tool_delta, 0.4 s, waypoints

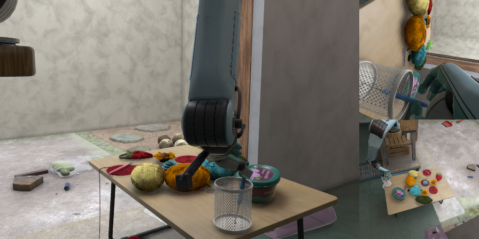R 135 233 693, 71 62 35, -45 0 90, 9, tips 18 30 107, 18 63 108, 6 43 74, -10 40 66, -22 40 58. Camera 349, 0 17 99, 100 0 0

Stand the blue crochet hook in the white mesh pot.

R456501465500500500506t500496500i499503500m499500499r500500500l501500501
